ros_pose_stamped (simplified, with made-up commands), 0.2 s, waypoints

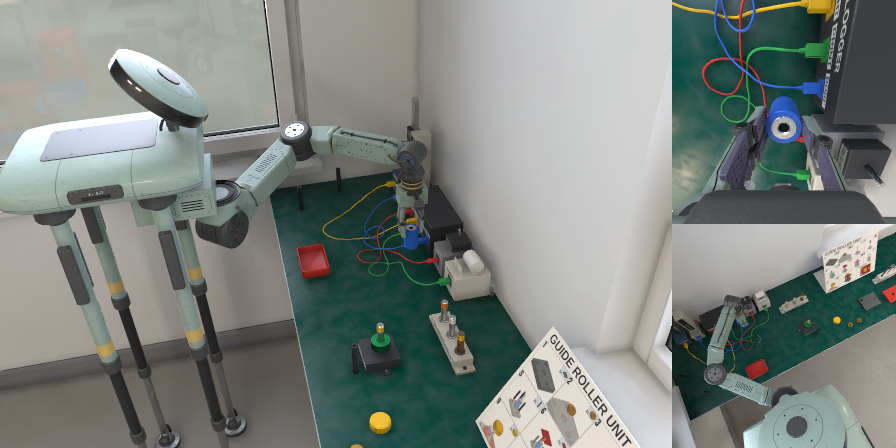R 775 23 122, 0 0 -100, 100 0 0, 43. Base. Camera 325 -1430 1175, 12 82 -56, 98 -19 -6
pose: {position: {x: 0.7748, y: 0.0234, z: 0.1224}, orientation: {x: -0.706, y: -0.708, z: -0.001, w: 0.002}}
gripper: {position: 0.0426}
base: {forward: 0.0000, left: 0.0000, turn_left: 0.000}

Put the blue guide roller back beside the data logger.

pose: {position: {x: 0.7750, y: 0.0234, z: 0.0814}, orientation: {x: -0.706, y: -0.709, z: -0.001, w: 0.000}}
gripper: {position: 0.0369}
base: {forward: 0.0002, left: 0.0001, turn_left: 0.000}
